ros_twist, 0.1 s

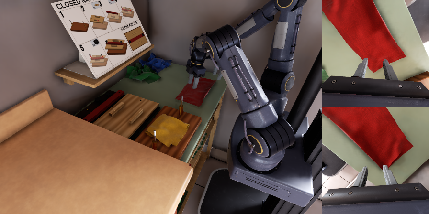R 354 -326 76, 18 -1 -98, 75 -65 15, 40. L 443 -157 83, 8 -1 -100, -75 65 -7, 40. Base. Camera 161 797 680, 35 -71 -61, -89 -45 1

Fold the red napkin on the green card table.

right_twist: {linear: {x: 0.015, y: 0.056, z: -0.006}, angular: {x: 0.16, y: 0.00, z: -0.60}}
right_gripper: {position: 0.040}
left_twist: {linear: {x: 0.061, y: -0.053, z: -0.004}, angular: {x: 0.06, y: 0.10, z: -0.63}}
left_gripper: {position: 0.040}
cmd_vel: {linear: {x: 0.000, y: 0.000}, angular: {z: 0.00}}
